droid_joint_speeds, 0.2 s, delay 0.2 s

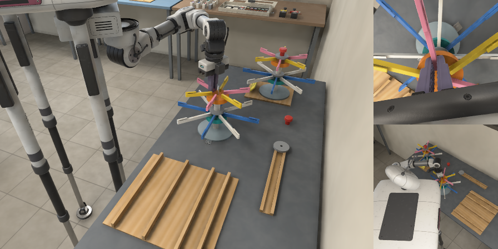R joints -38 95 74 131 75 98 153, 546 -162 989, 0 0 -100, 93 37 0, 7. Torso joints 627. Base. Camera 206 -1047 1538, 20 77 -61, 97 -26 -1

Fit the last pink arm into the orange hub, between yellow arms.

[0.00, 0.00, -0.01, 0.00, -0.01, 0.00, 0.00, 0.80, 0.000, 0.000, 0.000, 0.00]
